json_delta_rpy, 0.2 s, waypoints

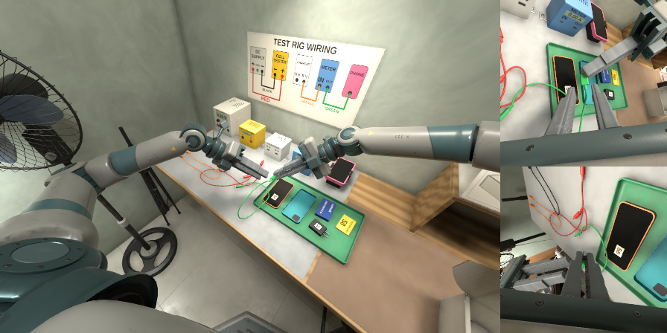R 595 117 968, -21 73 -65, -20 -68 -70, 7. L 555 169 984, 30 -73 -62, -20 -68 70, 29. Base. Head 23 44. Camera 132 34 1450, 66 28 -69, 39 -92 0

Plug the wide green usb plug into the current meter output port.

{"right": {"position": {"x": 0.4, "y": 0.0, "z": 1.0}, "grip": 0.00}, "left": {"position": {"x": 8.2, "y": -21.4, "z": -15.0}, "rotation": {"roll": -0.2, "pitch": 0.7, "yaw": 0.0}}, "base": {"forward": 0.1, "left": 0.1, "turn_left": 0.0}}
